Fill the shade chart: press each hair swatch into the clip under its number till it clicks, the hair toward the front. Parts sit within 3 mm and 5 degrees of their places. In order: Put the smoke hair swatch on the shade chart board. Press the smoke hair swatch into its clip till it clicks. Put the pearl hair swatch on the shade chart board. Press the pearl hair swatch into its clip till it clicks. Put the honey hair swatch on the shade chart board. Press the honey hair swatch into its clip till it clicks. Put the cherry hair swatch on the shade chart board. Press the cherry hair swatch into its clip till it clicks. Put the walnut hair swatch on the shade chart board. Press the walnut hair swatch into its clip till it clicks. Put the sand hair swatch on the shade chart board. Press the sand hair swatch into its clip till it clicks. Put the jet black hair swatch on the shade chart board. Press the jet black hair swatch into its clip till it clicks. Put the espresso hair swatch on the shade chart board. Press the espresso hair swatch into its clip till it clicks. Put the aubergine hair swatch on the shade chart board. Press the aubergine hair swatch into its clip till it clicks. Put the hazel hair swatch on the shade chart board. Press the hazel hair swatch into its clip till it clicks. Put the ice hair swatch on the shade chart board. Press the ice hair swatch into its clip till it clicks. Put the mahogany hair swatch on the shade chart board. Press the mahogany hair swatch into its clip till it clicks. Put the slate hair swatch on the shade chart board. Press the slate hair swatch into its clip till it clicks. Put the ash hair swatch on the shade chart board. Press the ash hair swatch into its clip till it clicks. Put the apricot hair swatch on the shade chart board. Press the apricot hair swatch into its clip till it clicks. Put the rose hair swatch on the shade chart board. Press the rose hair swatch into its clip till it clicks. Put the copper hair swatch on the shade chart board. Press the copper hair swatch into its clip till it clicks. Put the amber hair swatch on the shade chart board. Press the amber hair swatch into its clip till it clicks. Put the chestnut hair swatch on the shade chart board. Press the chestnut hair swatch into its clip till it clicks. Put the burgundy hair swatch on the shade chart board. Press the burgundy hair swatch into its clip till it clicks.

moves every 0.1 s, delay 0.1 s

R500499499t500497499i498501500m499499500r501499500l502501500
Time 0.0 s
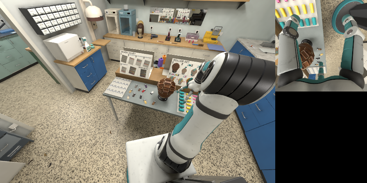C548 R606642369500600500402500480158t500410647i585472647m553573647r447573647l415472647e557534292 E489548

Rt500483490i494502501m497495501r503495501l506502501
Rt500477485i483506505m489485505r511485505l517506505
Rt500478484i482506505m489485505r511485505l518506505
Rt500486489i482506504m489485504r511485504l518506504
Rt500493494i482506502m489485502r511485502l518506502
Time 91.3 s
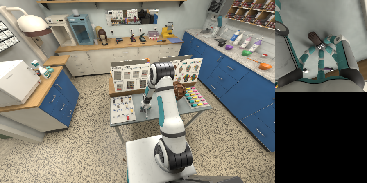C548 R523721386499599512491488599093t500381627i526492646m513518647r487518647l475492647e531566339 E489548

Ri486504494l514504494
Rl514504494
Ri486504493l514505493
Ri487503492l514504492
Ri486502492l514502492
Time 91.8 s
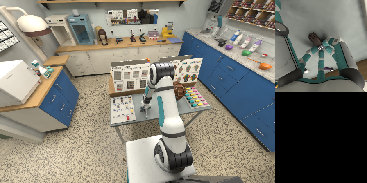C548 R523721386499599512491488599093t500381627i518496644m513518647r487518647l482496645e531566339 E489548

hold
Rl513500493
Ri487501493
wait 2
R500495500
R498490501
R491483503
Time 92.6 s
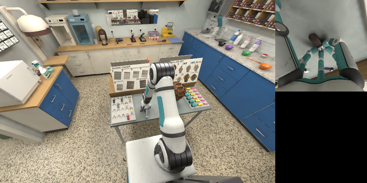C548 R522721386499599512491488599093t500381627i517497643m513518647r487518647l482497645e531565338 E489548

R481478506
R469477511500499500500
R459481515500498500500
R454485518500498500500
R453490518
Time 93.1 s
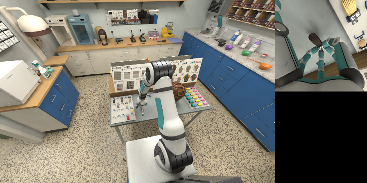C548 R509711391499599512490488599093t500381627i517497643m513518647r487518647l482497645e524561333 E489548

R453493518500498500500
R452495518
R452497519500498501500
R452499518500498501500
R452501518500498501500
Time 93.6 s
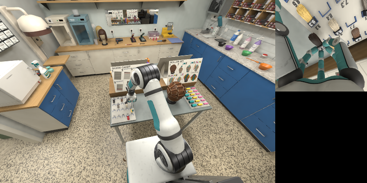C548 R483707401499599512487488598093t500381627i517497643m513518647r487518647l482497645e512568334 E489548

R452503518501498501500
R453505518501498501500
R453506518500498500500
R456509517
R461511515501499501500
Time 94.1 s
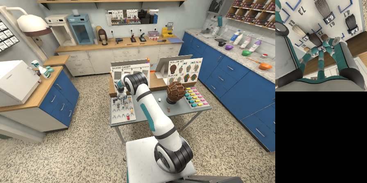C548 R456710411499599511483489598093t500381627i517497643m513518647r487518647l482497645e500583337 E489548

R472512510
R483511506
R493507502
R499503501
R501500500
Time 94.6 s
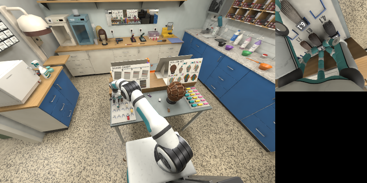C548 R442716416498599512483488598093t500381627i517497643m513518647r487518647l482497645e494598339 E489548

hold
hold
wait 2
R501502500500499500500
R500504501
R501504501
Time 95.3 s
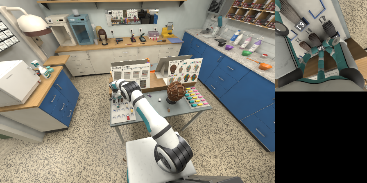C548 R442717416498599512482488598093t500381627i517497643m513518647r487518647l482497645e493599339 E489548

R501502500
R501501499
hold
hold
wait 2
Ri506498500l494498500
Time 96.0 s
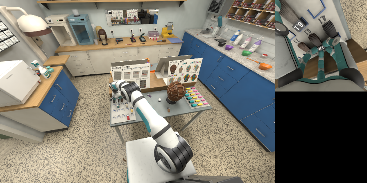C548 R442719417498599512482488598093t500381627i517497643m513518647r487518647l483497644e493601340 E489548

hold
Ri506498500l494498500
Ri506498499l494498499
Ri506498499l494498499
Ri506498499l493498499
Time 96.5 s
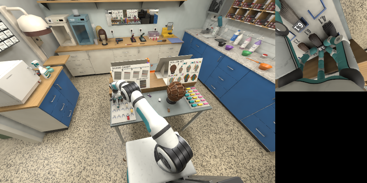C548 R442719417498599512482488598093t500381627i522495641m513518647r487518647l478495642e493601339 E489548

Ri508498500l491498501
Ri512498503l488498504
Ri512498505
Ri509500504l491501504
Ri506502503l494503503
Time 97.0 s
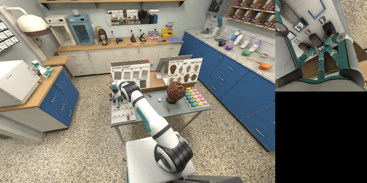C548 R442719417498599512482488598093t500381627i527493641m513518647r487518647l473492642e493601340 E489548

Ri504504503l496506503
R502499500i502506502m500500499l497508502
R504490498496499499500i501506502l498509502
R507483497492499499500i501505502r500499499l497508501
R510488494492499499500i499499501m501499499l497503501
R510499492494499499500i498495502m501499500l502495501
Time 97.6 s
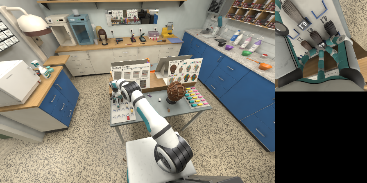C548 R444715416499600506481494598093t500381627i528499644m513518646r487518647l471501645e495600340 E489548

R506506496496500499500i498494502l503492501
R501508502i498496502m500500501l504493501
R500508503r500501501
R501510500m501504503
Rm502509504
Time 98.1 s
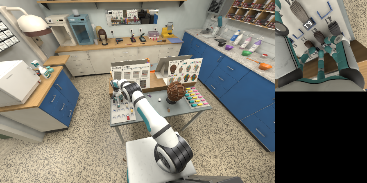C548 R445717415500600500481500598090t500381627i526492646m512513644r487518646l474493646e495603341 E489548

Rm502513505l500499500
R504508497m503516506
Rm503516506
Rm502517506
R504509498
R504510498m501516506
R504510498m501516505
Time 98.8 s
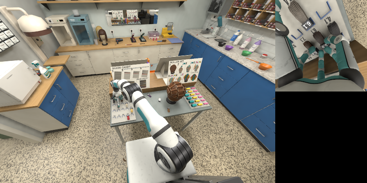C548 R444717416499600501480499598090t500381627i525492646m510514642r487519647l475492646e495604342 E489548

Rm500515505
Rm500514505
Rm499511505l499500501
R504507498m497509504
R505501496m496506503l498500502
R506493495m495504503l497499502
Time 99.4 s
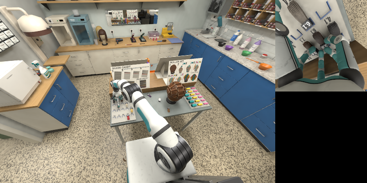C548 R444718416500600501480499598090t500381627i525492646m510514640r487519647l476492646e495605342 E489548

R503487497502501500500m496500502l496499502
R498483501505501501500m501497502l498499501
R492489505508501501500m506499503l501500499
R490498508508501501500m507501503
R493503506505501501500l502500499
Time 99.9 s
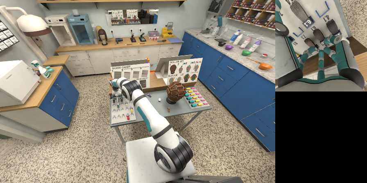C548 R444712416499600507482493598090t500381627i525492646m508516644r487519647l473492648e494597339 E489548

R498502503
R501501500
R501500499501500500500
hold
hold
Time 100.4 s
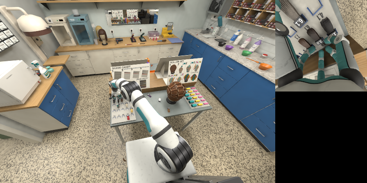C548 R442714418498599512483488598093t500381627i525492646m513518646r487519647l475492647e494599339 E489548

hold
R503504498
R503510496500499501500
R502511497
R501507499
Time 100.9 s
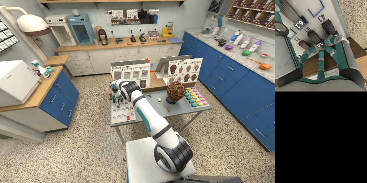C548 R442717417498599512482488598093t500381627i525492646m513518646r487519647l475492647e494599339 E489548

Ri500499501
R501501499i502499502l499501500
Ri505499502l498502500
Ri507499502l497502500
Ri494504501l506504501
Rl506503501
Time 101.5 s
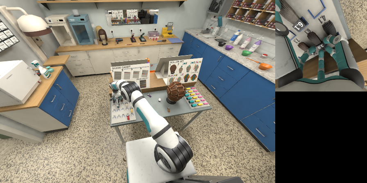C548 R442718417498599512482488598093t500381627i524491647m513518646r487519647l476492646e493601340 E489548

Ri494504500
Rl503502499
Ri497501500l503502500
Ri496501500
Ri496502500l504501500
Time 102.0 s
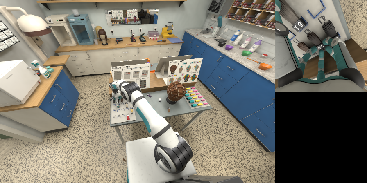C548 R442718417498599512482488598093t500381627i519494648m513518646r487519647l481495648e493601340 E489548

Rl504501499
hold
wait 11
R502497500
R502495500500501500500
R501494500
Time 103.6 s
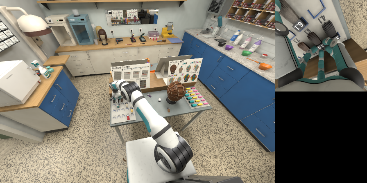C548 R442718417498599512482488598093t500381627i519495649m513518646r487519647l481495648e494600340 E489548

R501495500i496501499l504501500
Ri495501499l504502499
R501498500
Ri495501499l505502499
R501499499i495502499l505501499
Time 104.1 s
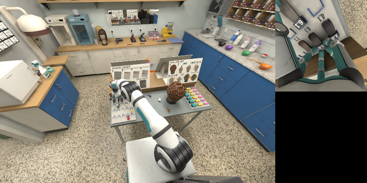C548 R442716417498599512483488598093t500381627i518496650m513518646r487519647l482497649e494600339 E489548

hold
hold
R501501498500502500500
R502503497500504500500
R502503497
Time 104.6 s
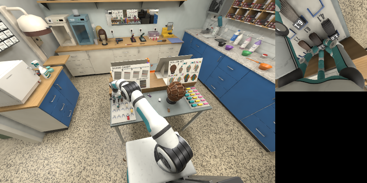C548 R442717417498599512484488598093t500381627i519498651m513518646r487519647l482497650e494600339 E489548

R502502498500501500500
R501502498
hold
R502502498
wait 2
R502500499
R502499498
R502499497
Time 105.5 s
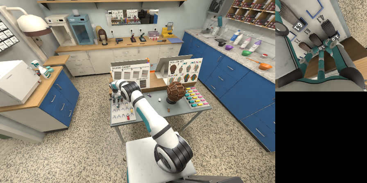C548 R442717417498599512486488598093t500381627i518499651m513518646r487519647l482499649e493600339 E489548

R502499496500499500500
R501500497
R501502498500499500500
hold
hold
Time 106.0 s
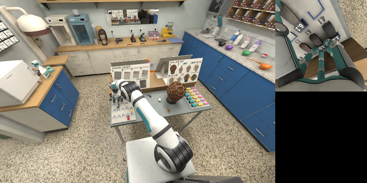C548 R442718416498599512485488598093t500381627i519499651m513519647r487519647l482499650e493599339 E489548

R502501498
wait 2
Ri506497500r500498499l494497500
Ri506496500m500498500l494496500
Ri506495500r499497498l494496500
Ri506495500m501497500r499496498l495498500
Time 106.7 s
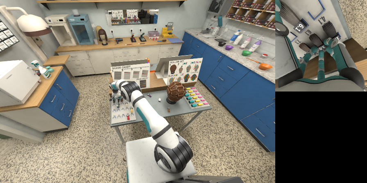C548 R442718416498599512485488598094t500381627i522497650m513519647r487519647l478496649e493599339 E489548

Ri507496501r499496498l498500500
Ri507498502m500496499
hold
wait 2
R504490497496498499500i496506500m499500499r502501502l500502501
R507482495492497498500i496509499m498500498r503502502l499503501
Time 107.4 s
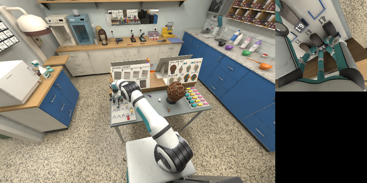C548 R442718416498599512485488598093t500381627i524494650m514518647r486517646l476495649e493599339 E489548

R509488494492497499500i495506500m497499498r504502502l500501501
R509500495494498499500i500497499m499500500r501500500l500498499
R506508498496499499500i505492500m501500501r499499499l498495499
R502505501i505492500l497495499
Ri505494500l499497499
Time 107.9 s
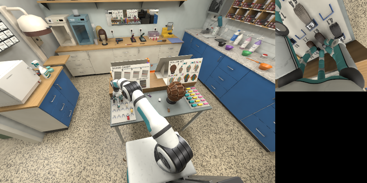C548 R446716414500600500480500598092t500381627i522497649m512518646r488519647l476495649e495601341 E489548

R501501499i502498499l501499498
Ri500500498
R501499499i499501498
hold
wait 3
R501505500
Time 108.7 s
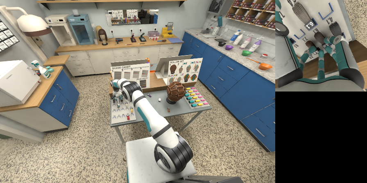C548 R446716414500600500481500598091t500381627i525492647m512516646r487518647l476492647e495602341 E489548

R501509501
R501509500m502503502
R502508498499500500500
R503507498m502504503
Ri501501500
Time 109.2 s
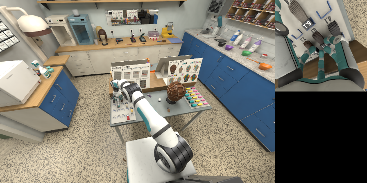C548 R445717416499600501480499598089t500381627i525492647m510513642r487518647l476492647e495604342 E489548

Ri501502501
R503508497i501503501
R503509497
R504509497i500504500m502504504l499501501
hold
hold
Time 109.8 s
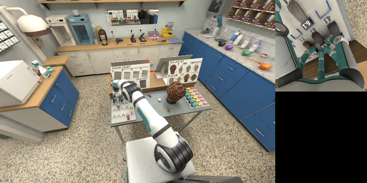C548 R444717416499600501480499598088t500381627i527494648m509512641r487518647l476492647e495604342 E489548

R505501494i497498499
R506493493i495496498l497500501
R503487496502501500500i495494497m501502502l498500500
R498484501505502500500i498498499l499499500
R492489505507503501500i502501500l500499499
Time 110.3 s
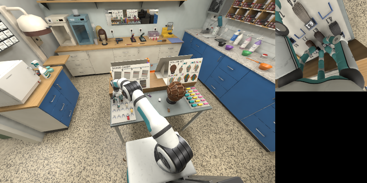C548 R445714414499600503482497598091t500381627i522490646m511516645r487518647l474493648e495599340 E489548

R492498506507503501500l501499499
hold
hold
R501498499
R501499499i501500500
R499501501501500500500
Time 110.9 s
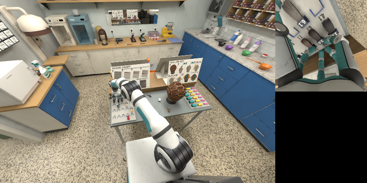C548 R443713417499599510485490598090t500381627i524492647m511515644r487518647l475492647e494597339 E489548

R498502502502501501500
hold
R500499500501500500500
hold
R501499499
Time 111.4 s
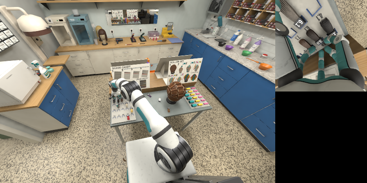C548 R442714418498599512485488598090t500381627i525491647m511515644r487518647l475492647e494598339 E489548

hold
hold
R503505498500495500500
R503510497500491500500
R503510497500493500500
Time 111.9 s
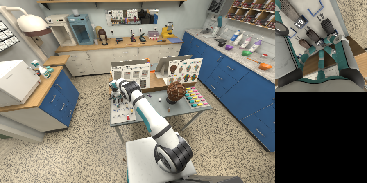C548 R442716417498599512480488597090t500381627i525491647m511515644r487518647l475492647e494598339 E489548

R501507498500496501500
hold
R502501499l498500501
Rl496501501
Rl494501502
Ri494502501m502503502l496502502
Ri491503499l499501501
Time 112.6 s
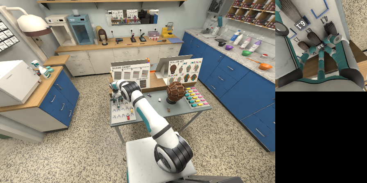C548 R442718417497599512475488596090t500381627i525491647m511515644r487518647l477492646e494600340 E489548

Ri486505493
Ri486505493l506503500
Ri487504492l513505493
Ri487503492
Ri486502492
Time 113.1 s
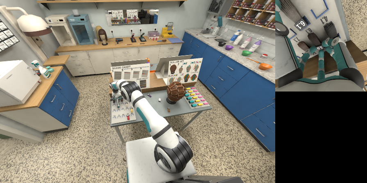C548 R442718417497599512475488596092t500381627i515496643m513518646r487518647l479493647e494600340 E489548

Rl510501495
hold
hold
R501496500
R501494500i486501492
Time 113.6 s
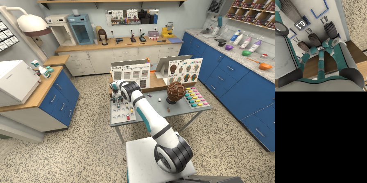C548 R442718417497599512475488596093t500381627i515498643m513518646r487518647l480495645e494600340 E489548

R501494499
R500496499
hold
R500499499
hold
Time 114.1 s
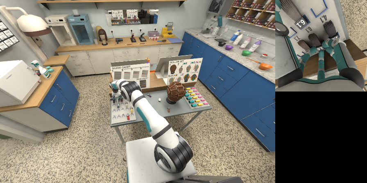C548 R442717417497599512475488596093t500381627i514498643m513518646r487518647l479494645e494599339 E489548

hold
hold
R500501499500499500500
R499503498500498500500
R499503498
R500501499
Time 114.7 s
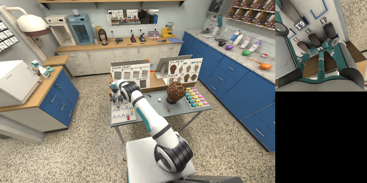C548 R441718416497599511474488596093t500381627i514498643m513518646r487518647l479494645e493600339 E489548

hold
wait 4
Ri506498500l494498499
hold
Ri506498500l494498499
Ri506498500l494498501
